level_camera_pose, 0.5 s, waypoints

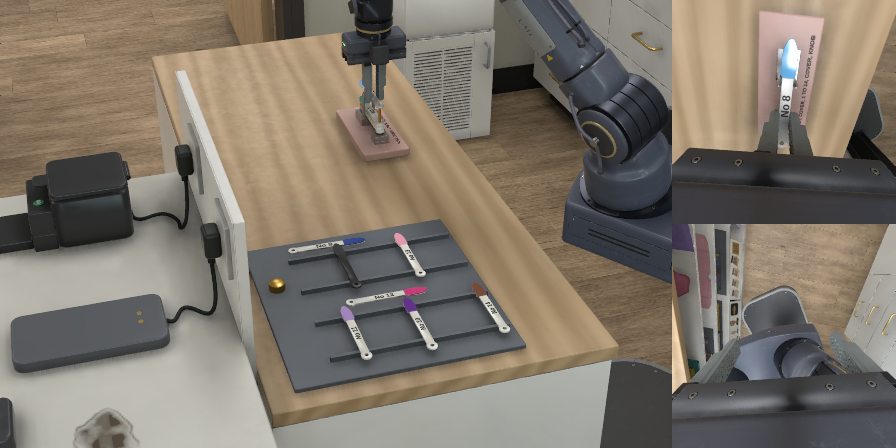R 533 719 1987, 0 100 0, 86 0 51, 110. L 50 899 1915, 0 100 0, 96 0 27, 11. Base. Camera 1000, -1 53 85, 100 2 0
R633680747500600500586500551110 L512725729500600500596500527011 B500500500

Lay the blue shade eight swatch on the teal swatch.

L512732729500600500596500527026
